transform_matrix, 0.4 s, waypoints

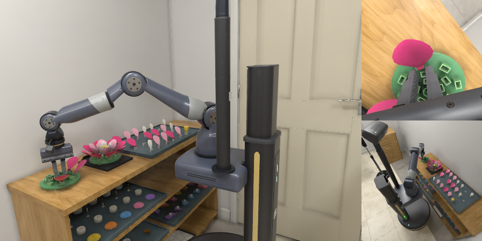R 503 468 50, 0 0 -100, 45 89 0, 16. Base. Camera -408 998 468, 52 -82 -22, -85 -52 -4
matrix: -0.891 0.454 0.000 0.503 0.454 0.891 0.001 0.468 0.000 0.001 -1.000 0.050; gripper: 0.016
base: 0.000 0.000 0.000

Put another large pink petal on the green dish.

matrix: -0.881 0.473 0.000 0.501 0.473 0.881 0.001 0.458 0.000 0.001 -1.000 0.115
